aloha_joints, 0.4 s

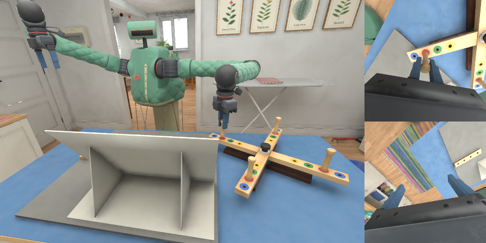R joints 117 25 -93 92 -65 97 -112, 737 3 396, 0 0 -100, 0 100 0, 110. L joints 94 102 -90 108 91 -94 -34, 487 760 130, 0 -1 -100, 63 77 -1, 21. Torso joints 592. Base. Camera 1135 937 449, -78 -46 -41, -49 87 -4
[1.637, 1.788, -1.563, 1.888, 1.590, -1.648, -0.587, 0.19, 2.036, 0.435, -1.632, 1.610, -1.143, 1.691, -1.954, 1.00, 0.592, 0.000, 0.000, 0.000]

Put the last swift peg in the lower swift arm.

[1.623, 1.785, -1.575, 1.886, 1.585, -1.623, -0.586, 0.00, 2.037, 0.435, -1.632, 1.610, -1.143, 1.691, -1.954, 1.00, 0.592, 0.000, 0.000, 0.000]
